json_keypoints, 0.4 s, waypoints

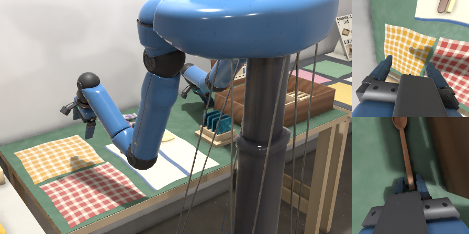R 521 -589 819, -22 -49 -85, -96 28 9, 32. L 550 171 964, 42 -10 -90, -88 20 -43, 94. Base. Camera -680 1035 1678, 60 -68 -42, -75 -66 -1
{"right": {"points": [547.4, -530.6, 920.7, 546.3, -596.5, 817.0, 496.4, -582.0, 821.5]}, "left": {"points": [499.9, 182.9, 1072.8, 499.5, 182.5, 940.0, 600.0, 159.3, 988.6]}, "base": [0.0, 0.0, 0.000]}

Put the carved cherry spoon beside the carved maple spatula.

{"right": {"points": [547.8, -530.7, 919.2, 531.2, -592.2, 817.0, 511.8, -586.6, 818.8]}, "left": {"points": [500.2, 182.4, 1072.9, 499.7, 182.1, 940.0, 600.2, 158.9, 988.7]}, "base": [-0.2, 0.0, 0.000]}
